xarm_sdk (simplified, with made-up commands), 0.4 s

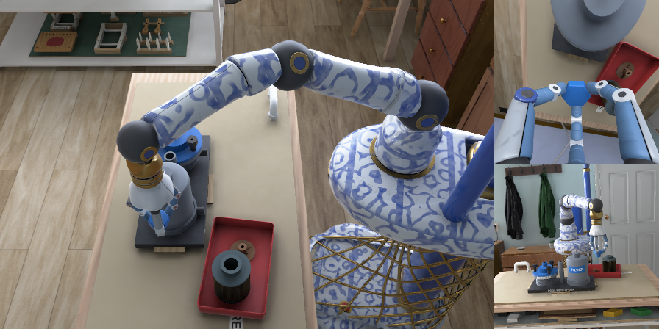R 576 339 1010, 1 1 -100, -100 4 -1, 33, tips 0 -25 146, 21 12 146, -21 12 146. Base. Camera 268 817 1874, 14 -60 -78, -97 -23 0
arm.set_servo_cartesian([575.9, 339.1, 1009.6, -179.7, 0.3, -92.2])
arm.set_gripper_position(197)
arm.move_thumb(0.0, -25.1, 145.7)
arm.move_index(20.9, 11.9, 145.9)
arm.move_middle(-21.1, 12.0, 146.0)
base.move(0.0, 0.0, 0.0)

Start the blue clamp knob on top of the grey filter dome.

arm.set_servo_cartesian([592.6, 269.9, 1069.6, -180.0, 0.3, -68.6])
arm.set_gripper_position(108)
arm.move_thumb(0.0, -7.4, 138.4)
arm.move_index(-2.1, -1.1, 133.4)
arm.move_middle(1.5, -0.8, 133.5)
